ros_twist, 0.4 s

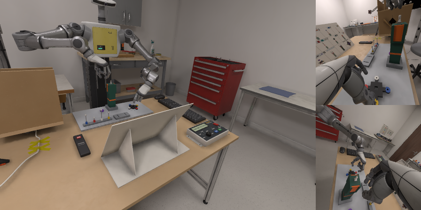R 573 -188 269, -7 10 -99, 61 79 4, 18, tips 16 33 134, 25 68 135, 7 67 135, -11 43 71. L 632 34 75, -31 -26 -91, -64 77 0, 35, tips 14 -15 126, 16 -86 127, 7 -47 80, -11 -44 71. Base. Camera 1585 -525 557, -70 58 -42, 60 80 10

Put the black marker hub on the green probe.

right_twist: {linear: {x: 0.010, y: -0.086, z: -0.010}, angular: {x: 0.07, y: 0.10, z: -0.67}}
right_gripper: {position: 0.018}
right_thumb: {thumb_x: 0.000, thumb_y: 0.000, thumb_z: 0.000}
right_index: {index_x: 0.000, index_y: 0.000, index_z: 0.000}
right_middle: {middle_x: 0.000, middle_y: 0.000, middle_z: 0.000}
right_ring: {ring_x: 0.000, ring_y: 0.000, ring_z: 0.000}
left_twist: {linear: {x: 0.000, y: 0.000, z: 0.000}, angular: {x: 0.00, y: 0.00, z: 0.00}}
left_gripper: {position: 0.035}
left_thumb: {thumb_x: 0.000, thumb_y: 0.000, thumb_z: 0.000}
left_index: {index_x: 0.000, index_y: 0.000, index_z: 0.000}
left_middle: {middle_x: 0.000, middle_y: 0.000, middle_z: 0.000}
left_ring: {ring_x: 0.000, ring_y: 0.000, ring_z: 0.000}
cmd_vel: {linear: {x: 0.000, y: 0.000}, angular: {z: 0.000}}
